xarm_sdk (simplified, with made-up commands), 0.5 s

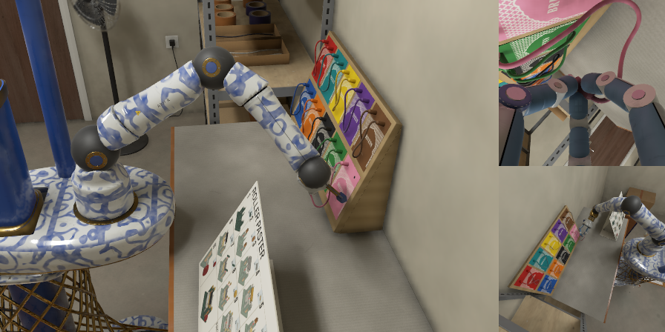R 642 65 144, 23 76 -61, -94 1 -33, 7, tips 0 -13 146, 11 2 147, -10 2 146. Base. Camera 327 -1026 963, 10 81 -57, 99 -12 -1
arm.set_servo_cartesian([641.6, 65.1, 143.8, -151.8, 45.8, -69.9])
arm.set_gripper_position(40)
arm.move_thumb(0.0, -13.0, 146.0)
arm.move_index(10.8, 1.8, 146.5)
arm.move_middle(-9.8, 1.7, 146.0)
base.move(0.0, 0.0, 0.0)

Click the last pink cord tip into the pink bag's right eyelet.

arm.set_servo_cartesian([676.3, 18.7, 185.3, -182.5, 57.7, -122.3])
arm.set_gripper_position(1)
arm.move_thumb(0.0, -12.8, 145.8)
arm.move_index(-2.1, 0.5, 140.9)
arm.move_middle(2.7, 0.4, 140.2)
